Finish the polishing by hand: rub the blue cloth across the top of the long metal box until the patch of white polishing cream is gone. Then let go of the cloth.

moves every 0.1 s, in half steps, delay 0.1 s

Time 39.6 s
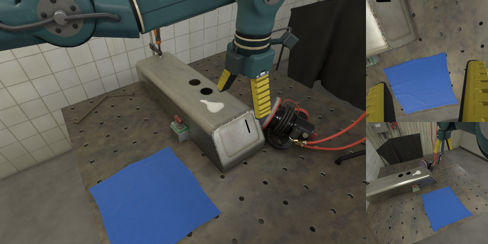C544 R530581341500600500553500415092e456524328

hold
R492508499
R478522496
R461540494
R447554489
R435564487
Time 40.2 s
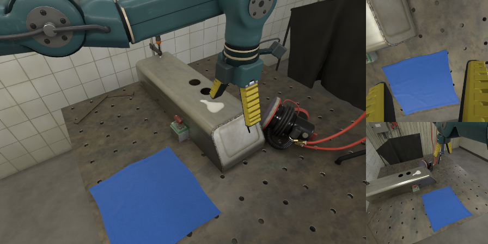C544 R524587340500600500553500415092e452527327

R433568489
R431570489
R431570487
R431570487
R431568489
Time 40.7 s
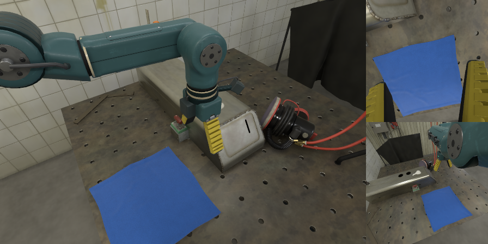C544 R503608336500600500553500415092e432537320

R429570487
R431570487
R431570487
R431568487
R431572487
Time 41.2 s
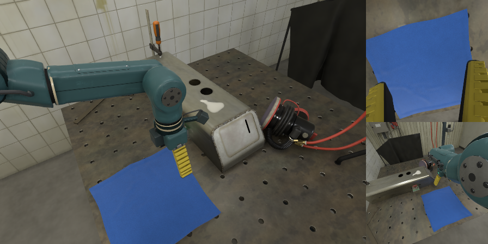C544 R486625333500600500553500415092e420541315

R435572489
R441578490
R449584490
R462586494
R472586496
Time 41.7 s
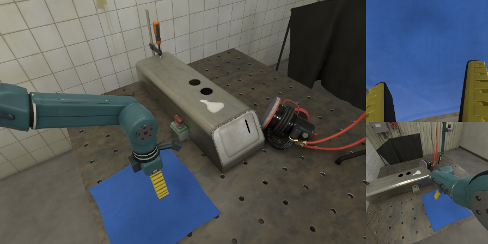C544 R470646330500600499553500415092e412545310

R482576497
R490564496
R496548499
R500532502
R500518500
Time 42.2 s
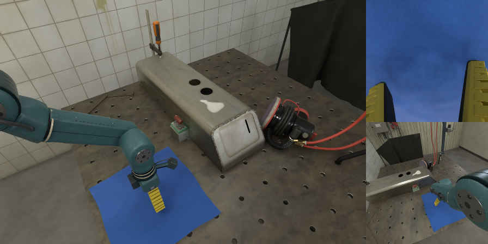C544 R467664330500600500553500415092e417552314

hold
hold
R500500500
R500504500
R500508500
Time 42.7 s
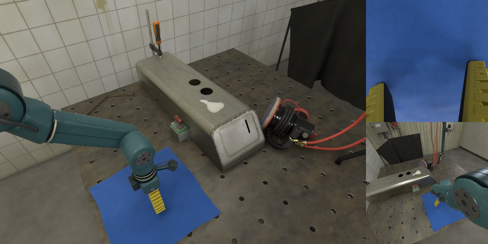C544 R467666330500600500553500415092e419553314

R500510500
R500510500
R498510500
R502510502
R500510500
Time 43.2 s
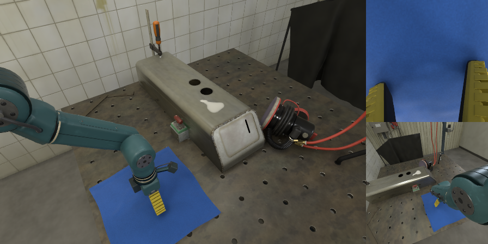C544 R467669330500600500553500415092e420554316

R500510500
R500500500
hold
hold
hold
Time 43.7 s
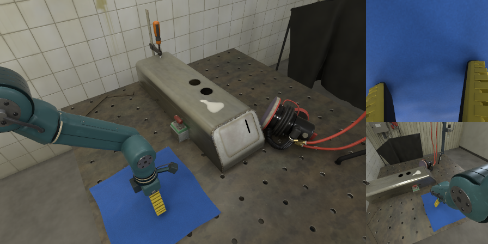C544 R467669330500600500553500415092e421554316

hold
hold
R498502500500500500490
R498502500500500500490
R500504500500500500490
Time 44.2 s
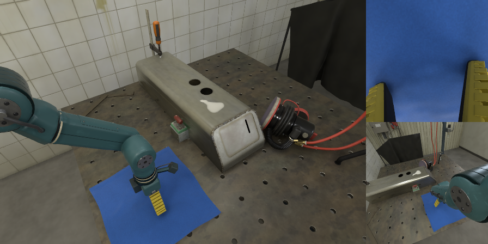C544 R467669330500600500553500415090e421554316

R500506500500500500490
R500506500500500500490
R498504498500500502490
R496504497500500502490
R496504497500500500490
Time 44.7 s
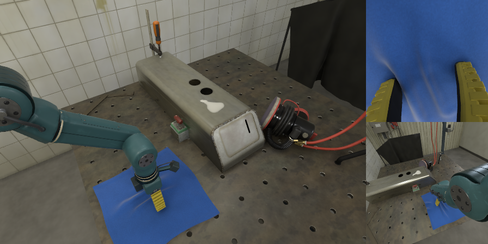C544 R468668331500600500553500415070e421554316

R496504499500500500490
R496506499500500502490
R498504500500500502490
R498504498500500500490
R498504500500500500490
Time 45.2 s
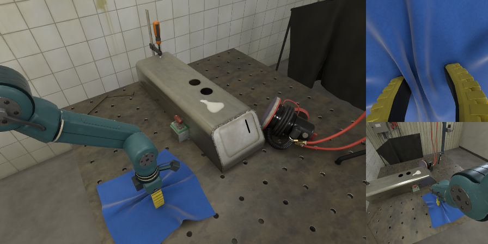C544 R468668331500600500553500415046e421554316

R500504500500500500490
R500504500500500500490
R500504500500500500490
R500504500500500502490
R500502500500500502490
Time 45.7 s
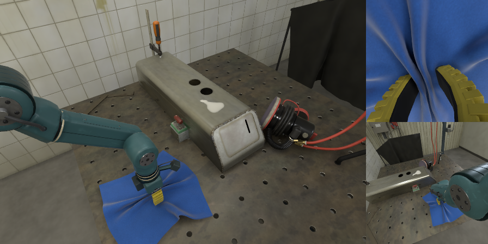C544 R469668331500600500553500415024e422554317

R500504500500500500490
R500504500500500500490
R500502500500500500491
R498502500500500500493
R498502500500500500495
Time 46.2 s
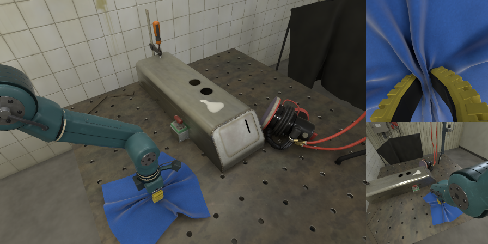C544 R469668331500600500553500415009e422554317

hold
R498486500
R498466500
R500442500
R503420505500500500490
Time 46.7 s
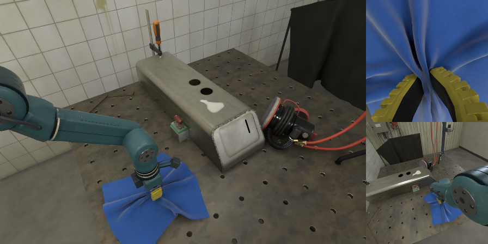C544 R469661331500600500553500415008e417551314

R504408511
R507404517
R512404526
R515406533
R520410542
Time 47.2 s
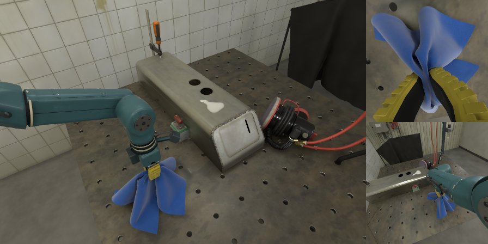C544 R471638336500600500553500415005e411545309

R521412546
R524416552
R525422557
R530428568
R533436572
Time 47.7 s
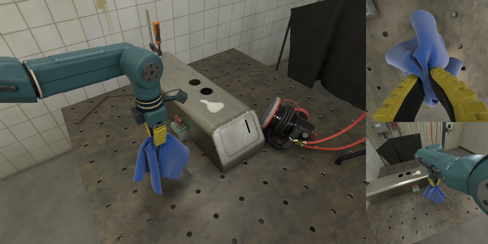C544 R477616349500600500553500415005e414540311

R536448579
R537460583
R539474587
R540482590500500500500
R535490583
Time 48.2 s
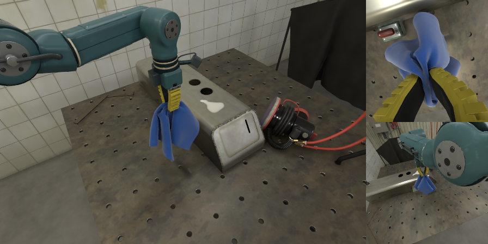C544 R487605372500600500553500415005e427538325

R533496574
R527500559
R521498544
R512498524
hold
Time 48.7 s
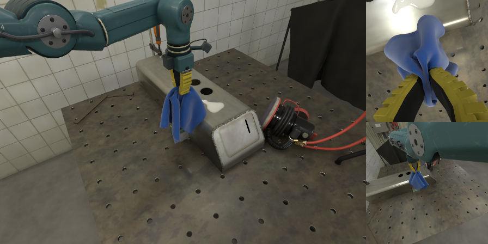C544 R495604388500600499553500415005e438534341

R500500502
hold
hold
B503500500
B514500500
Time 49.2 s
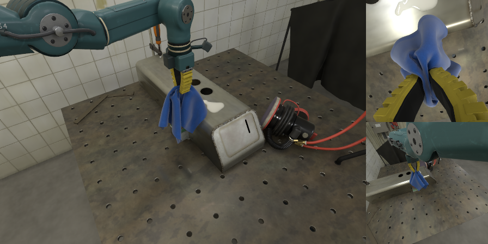C544 R495604389500600500553500415005e438534341

B530500500
B544499499
B551499499
B552500500
B546500500
